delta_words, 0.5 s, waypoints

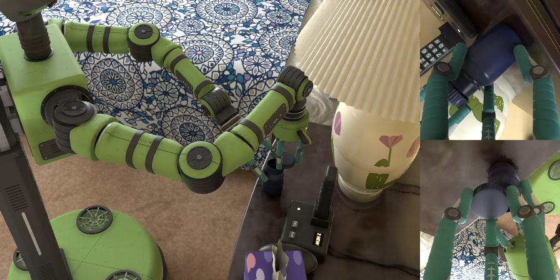R 186 854 863, 1 100 0, -59 1 -81, 46. L 150 920 873, 60 58 -55, -42 82 39, 63. Camera 969, 0 68 74, 100 0 0

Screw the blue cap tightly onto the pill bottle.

R left 25 up 1 away 1 ccw 20 tipleft 1 close 9 L down 1 tipaway 0 close 10
